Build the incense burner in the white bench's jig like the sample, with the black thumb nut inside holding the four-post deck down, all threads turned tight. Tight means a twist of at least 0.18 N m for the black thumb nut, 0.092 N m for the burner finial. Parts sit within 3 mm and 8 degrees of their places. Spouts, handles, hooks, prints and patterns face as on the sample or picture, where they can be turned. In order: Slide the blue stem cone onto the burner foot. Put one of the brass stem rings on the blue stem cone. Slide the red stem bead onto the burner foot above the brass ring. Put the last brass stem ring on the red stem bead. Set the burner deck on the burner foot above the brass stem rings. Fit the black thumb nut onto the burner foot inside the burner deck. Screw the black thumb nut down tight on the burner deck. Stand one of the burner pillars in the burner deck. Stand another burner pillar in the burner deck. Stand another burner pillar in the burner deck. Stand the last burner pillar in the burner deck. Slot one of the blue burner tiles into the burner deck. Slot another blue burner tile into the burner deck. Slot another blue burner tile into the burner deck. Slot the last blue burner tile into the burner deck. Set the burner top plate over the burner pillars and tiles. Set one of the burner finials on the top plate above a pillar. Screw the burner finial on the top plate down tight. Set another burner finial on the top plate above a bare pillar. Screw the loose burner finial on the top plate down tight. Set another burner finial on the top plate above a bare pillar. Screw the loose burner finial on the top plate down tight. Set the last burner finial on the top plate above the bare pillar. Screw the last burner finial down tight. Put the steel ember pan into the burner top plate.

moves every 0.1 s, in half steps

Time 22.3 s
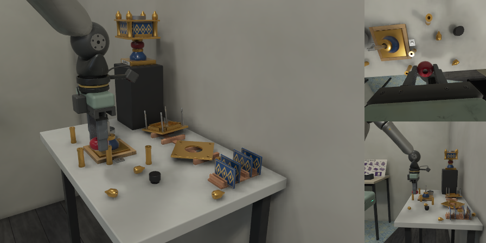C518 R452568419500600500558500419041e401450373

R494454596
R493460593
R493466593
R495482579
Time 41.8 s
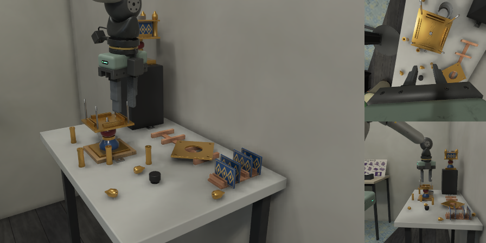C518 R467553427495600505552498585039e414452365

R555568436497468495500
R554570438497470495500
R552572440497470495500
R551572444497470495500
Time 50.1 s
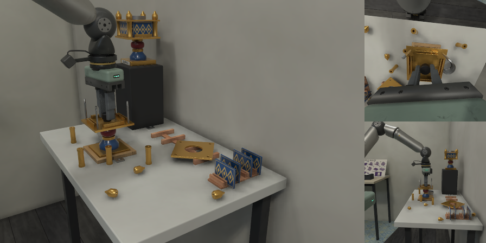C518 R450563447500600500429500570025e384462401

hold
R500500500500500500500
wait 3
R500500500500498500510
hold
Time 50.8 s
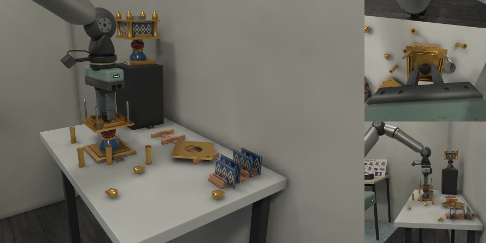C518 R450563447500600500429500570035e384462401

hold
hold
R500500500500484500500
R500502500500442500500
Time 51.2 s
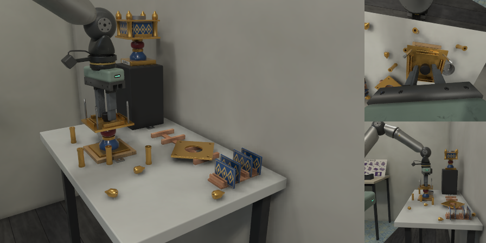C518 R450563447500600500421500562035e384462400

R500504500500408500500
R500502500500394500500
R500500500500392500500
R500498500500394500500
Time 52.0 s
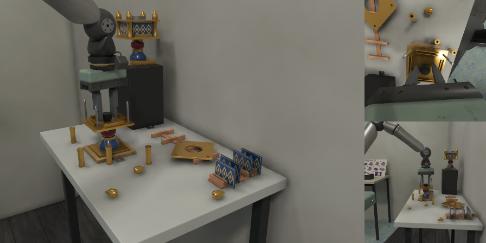C518 R450563447500600500441500419035e395458392

R500500500500394500500
R500500500500394500500
R500500500500392500500
R500500500500392500500
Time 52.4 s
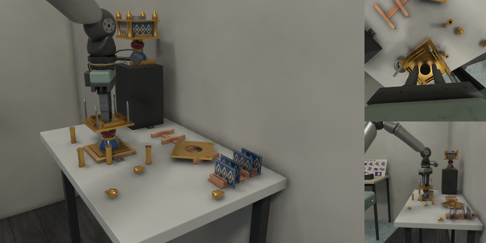C518 R450563447500600500519500402035e399457388

R500500500500394500500
R500500500500394500500
R500500500498394499500
R500500500498394499500
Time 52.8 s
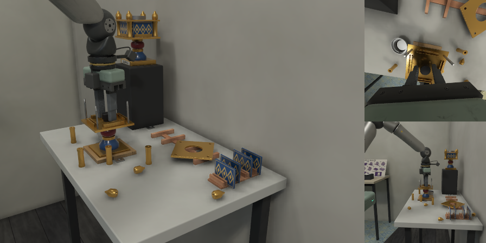C518 R450563447501600500584499446035e404456385

R500500500500392500500
R501500498500392500500
R500500500500394500500
R500500500500394500500e515502491
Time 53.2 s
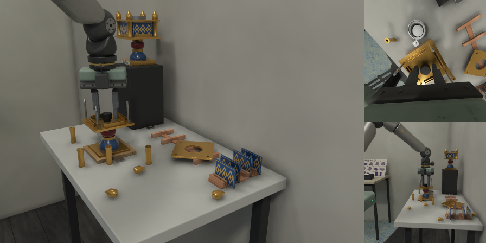C518 R450563447500600500597500523035e408456381

R500500500500394500500
R499500502498392499500
R500500500498392499500
R500500500500394500500
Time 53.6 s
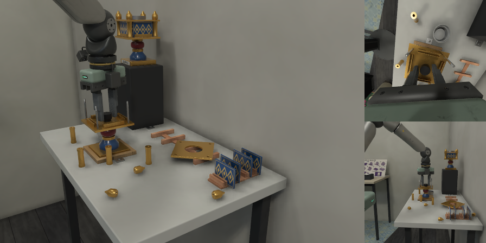C518 R450563447501600500550500587035e412457379

R501500498500394500500
R500502500500392500500
R500502500500392500500
R500500500500394500500
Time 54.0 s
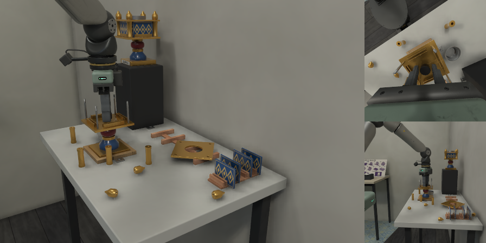C518 R450563447500600500471500596035e417458376

R500500500500394500500
R500500500500394500500
R500500500500410500500
R500500500500452500500
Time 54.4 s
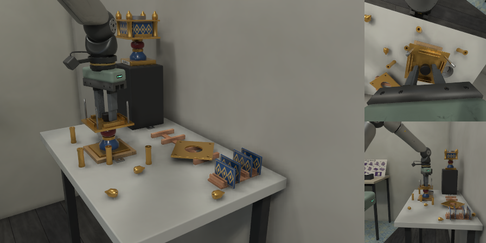C518 R450563447500600500416500554035e423459372

R500500500500486500500
hold
hold
R500500500500502500466
hold
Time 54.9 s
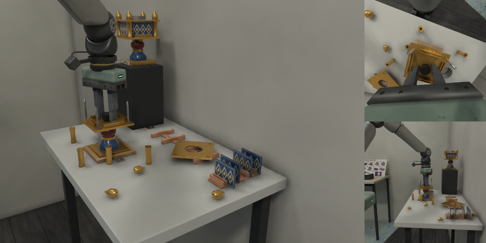C518 R450563447500600500415500553026e423460372

hold
hold
R500500500500516500500
R500500500500558500500
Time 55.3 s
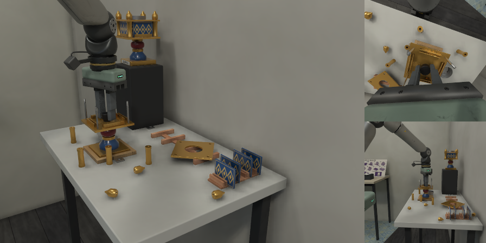C518 R450563447500600500418500557025e423460372

R500500500500592500500
R500500500500606500500
R500500500500608500500
R500500500500606500500
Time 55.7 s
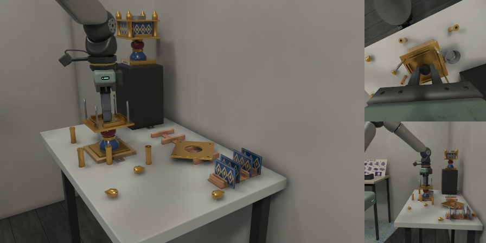C518 R450563447500600500479500598025e418458376

R500500500500606500500
R500500500500608500500
R500500500500608500500
R500500500500606500500
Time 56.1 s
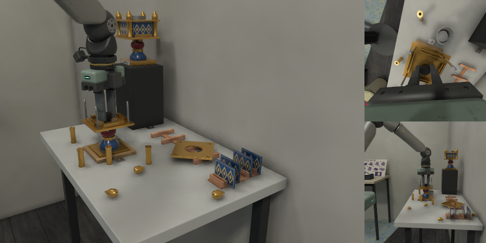C518 R450563447500600500556500583025e413457379

R500500500501606498500
R500500500501608498500e473496517
R500500500501608498500
R500500500501606498500
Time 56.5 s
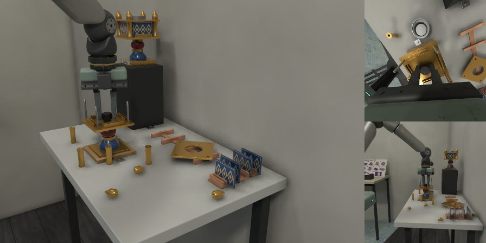C518 R450563447500600500599500516025e408457382

R500500500501606498500
R500500500501608498500
R500500500501608498500
R500500500500606500500
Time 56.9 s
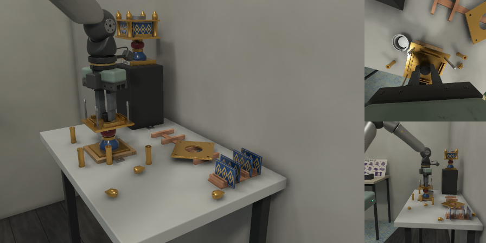C518 R450563447500600500579500439025e404456385

R500500500500606500500
R500500500500606500500
R500500500500608500500
R500500500500608500500
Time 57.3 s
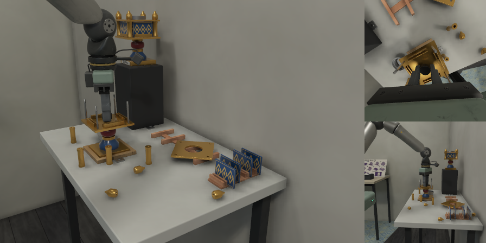C518 R450563447500600500511500401025e400457388

R500500500500606500500
R500500500501606498500
R500500500501608498500e472506518
R500500500503608500500
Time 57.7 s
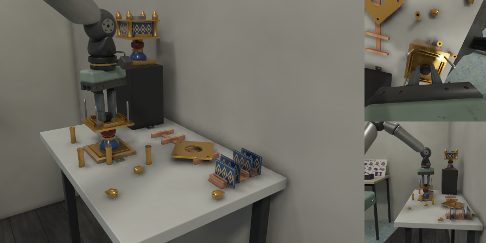C518 R450563447500600500435500424025e395458392

R500500500503606500500
R500500500501606498500
R500500500500606500500
R500500500500606500500
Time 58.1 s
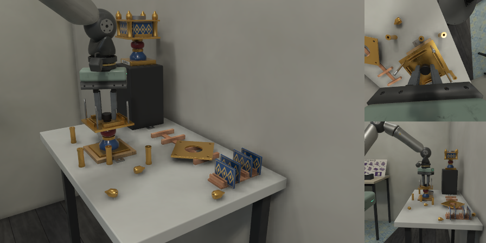C518 R450563447500600500400500494025e390460396

R500500500500608500500
R500500500500608500500
R500500500500590500500
R500500500500548500500
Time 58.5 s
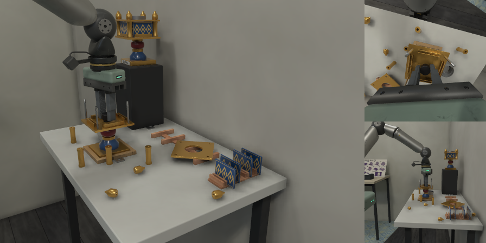C518 R450563447500600500424500565025e385462400

hold
hold
R500500500500500500510
hold
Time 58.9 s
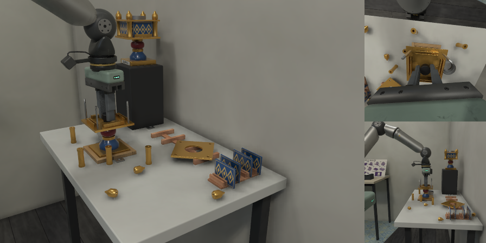C518 R450563447500600500428500570027e384462400

hold
hold
R500500500500496500500
R500500500500464500500
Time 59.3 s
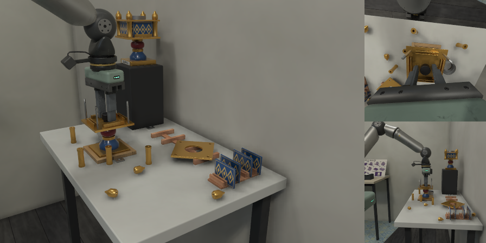C518 R450563447500600500428500569035e384462400

R500500500500422500500
R501500498500398500500
R500500500500392500500
R500500500500392500500
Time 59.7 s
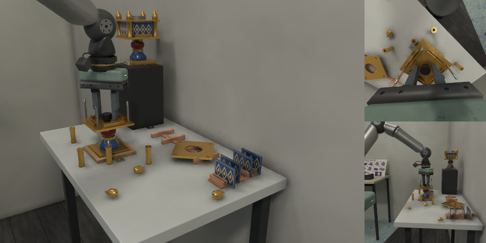C518 R450563447500600500400500507035e389460396

R500500500500394500500
R500500500500394500500
R500500500500392500500
R500500500500394500500
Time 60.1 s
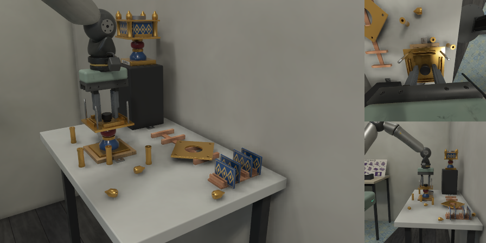C518 R450563447500600500426500432035e395458392

R500500500500394500500e516494487
R500500500500394500500
R500500500500394500500
R501500498500392500500
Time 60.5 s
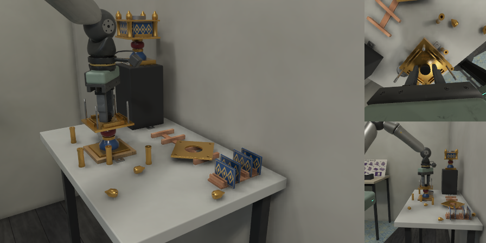C518 R450563447500600500498500400035e399457389

R500500500498392499500
R500500500498394499500
R500498500500394500500
R500500500500394500500
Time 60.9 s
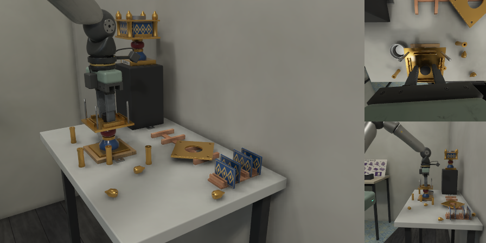C518 R450563447501600500571500430035e403456385

R500500500500392500500
R500500500500392500500
R500500500500394500500
R500500500498394499500
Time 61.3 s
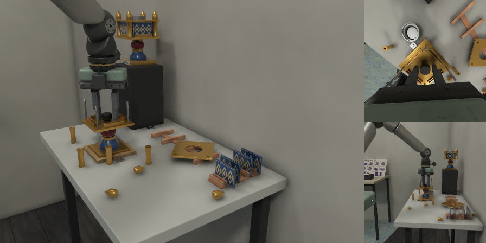C518 R450563447500600501600500504035e408456382

R500500500498394499500
R500500500500394500500
R500500500500392500500
R500500500500392500500
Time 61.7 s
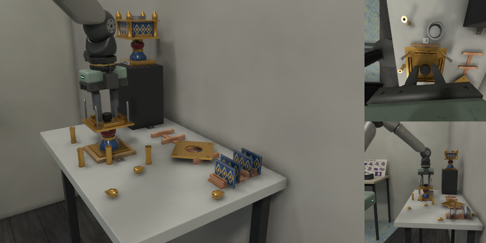C518 R450563447501600500566499575035e412457379

R500500500500394500500
R500500500500394500500e516504490
R500500500498394499500
R500500500498392499500
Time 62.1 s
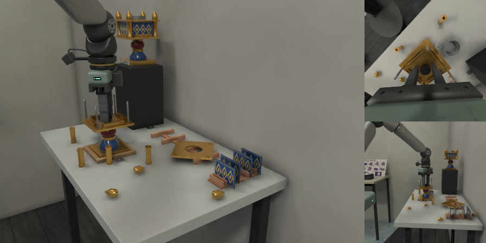C518 R450563447501600500491500600035e417458376

R501500498500392500500
R500500500500394500500
R500502500500396500500
R500502500500430500500
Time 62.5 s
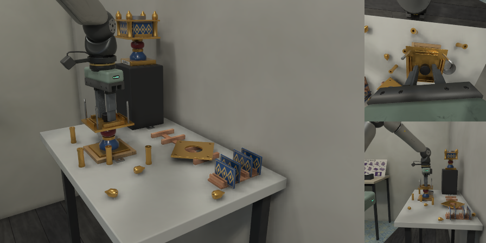C518 R450563447501600500422500563035e422459373

R500500500500472500500
hold
hold
R500500500500502500465
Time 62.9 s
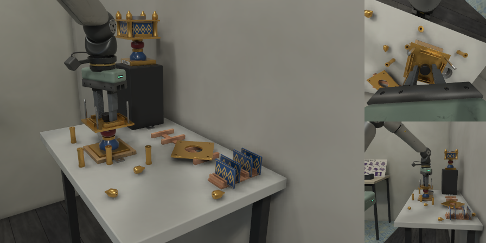C518 R450563447500600500415500552035e423460372

hold
hold
hold
R500500500500502500500
R500500500500536500500
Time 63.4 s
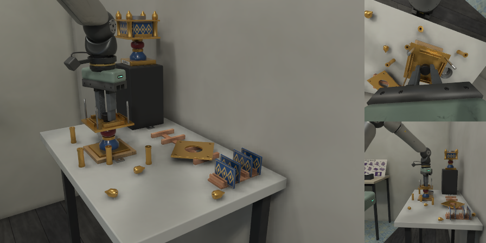C518 R450563447501600500415500553024e423460372

R500500500500580500500
R500500500500602500500
R500500500502606501500
R500500500502606501500
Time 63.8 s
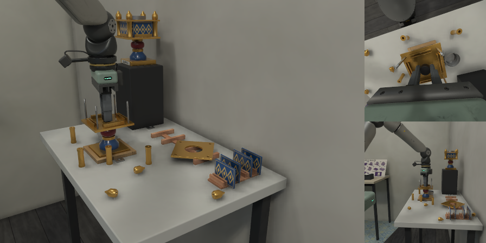C518 R450563447500600500469500595024e418458375

R500500500502608501500
R500500500502608501500
R500500500500606500500
R500500500501606498500
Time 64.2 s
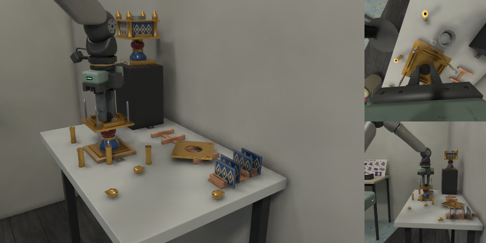C518 R450563447500600500547500588024e414457379

R500500500501608498500
R500500500500608500500
R500500500501606498500
R500500500501606498500
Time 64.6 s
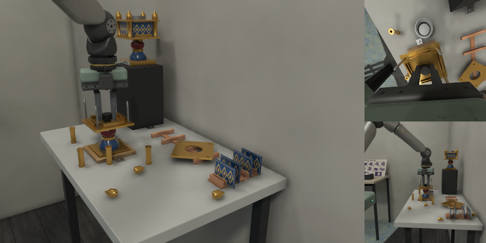C518 R450563447500600500597500526024e409457381

R500500500500608500500
R500500500500606500500
R500500500500606500500
R500500500500608500500e473500517
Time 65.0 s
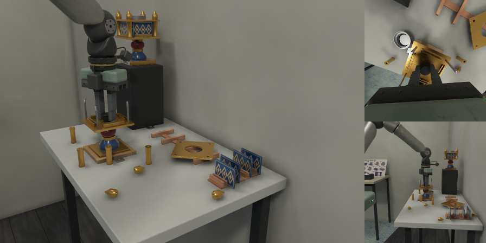C518 R450563447500600500585500448024e405457384

R500500500501608498500
R500500500501606498500
R500500500500606500500
R500500500500606500500
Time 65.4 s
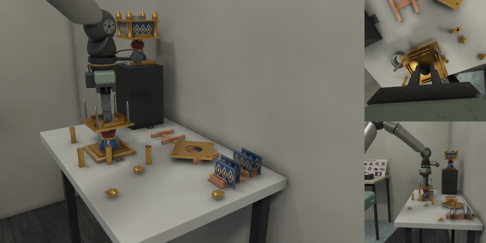C518 R450564447500600500521500402024e400457388

R500500500502606501500
R500500500502608501500
R500500500500608500500
R500500500501608498500
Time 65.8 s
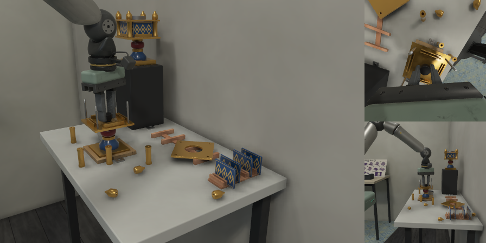C518 R450564447500600500443500418024e395458391

R500500500501606498500
R500500500501606498500
R500500500501608498500
R500500500501608498500
